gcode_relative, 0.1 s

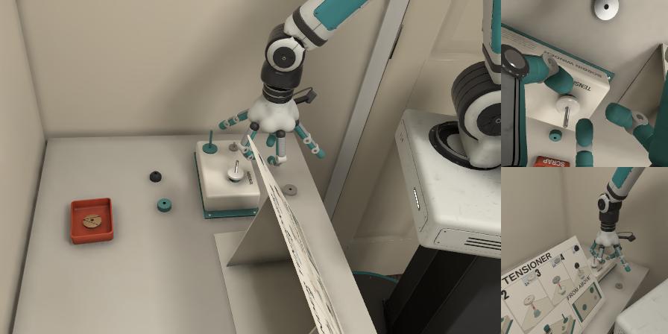R 442 -22 904, 0 0 -100, 21 98 0, 42, tips 0 -30 132, 111 -36 131, 17 23 133, -17 23 132, -112 -37 130. Base. Camera 485 765 1550, -1 -75 -66, -99 -9 12

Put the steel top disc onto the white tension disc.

G91 G1 X-11.0 Y-3.6 Z0.3 A0.0 B-0.1 C-6.5 S42.3
